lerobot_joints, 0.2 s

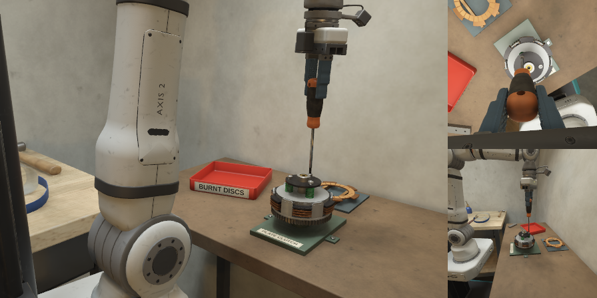R joints -5 1 93 1 86 24, 475 37 297, -1 1 -100, -34 -94 -1, 31. Torso joints 392. Camera -158 -445 384, 61 75 -26, 78 -63 2
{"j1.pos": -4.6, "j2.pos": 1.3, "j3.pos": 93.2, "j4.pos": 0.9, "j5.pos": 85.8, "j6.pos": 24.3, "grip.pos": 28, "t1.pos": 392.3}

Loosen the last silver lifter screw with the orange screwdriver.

{"j1.pos": -4.6, "j2.pos": 1.6, "j3.pos": 93.9, "j4.pos": 0.5, "j5.pos": 85.3, "j6.pos": -8.7, "grip.pos": 0, "t1.pos": 391.7}
